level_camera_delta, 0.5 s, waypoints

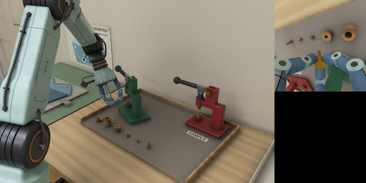R -107 522 934, 31 90 -31, 7 30 95, 11, tips 0 -15 145, 11 7 146, -11 7 146. Base. Camera 653, -1 45 89, 100 3 0

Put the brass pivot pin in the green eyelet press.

R494484520463447471499t500521488i473484479m526485480 B500500500
